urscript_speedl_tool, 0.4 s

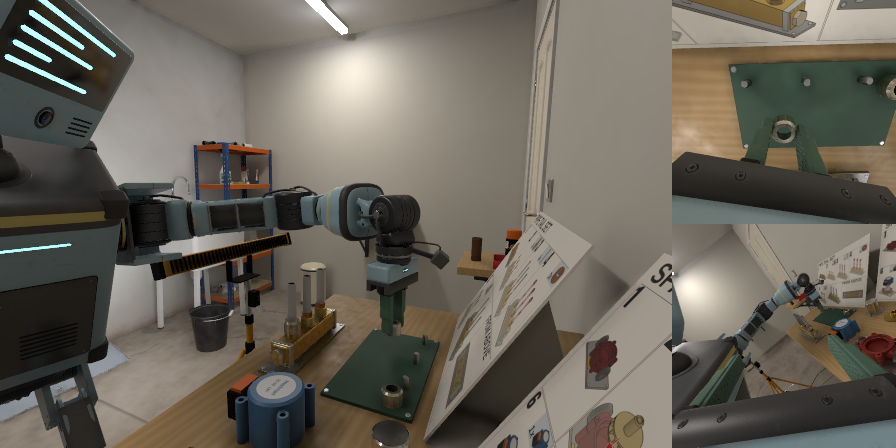R -421 48 241, 65 7 76, 68 39 -62, 110. L 109 265 606, 1 100 -1, -64 0 -77, 30. Camera 324, 0 13 99, 100 0 0

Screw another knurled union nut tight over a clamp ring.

speedl(in_tool([0.000, 0.000, 0.000, 0.00, 0.00, 0.00]), a=5) # right
rq_move(0) # right
speedl(in_tool([-0.113, 0.089, -0.137, 0.00, 0.00, -1.61]), a=5) # left
rq_move(208) # left
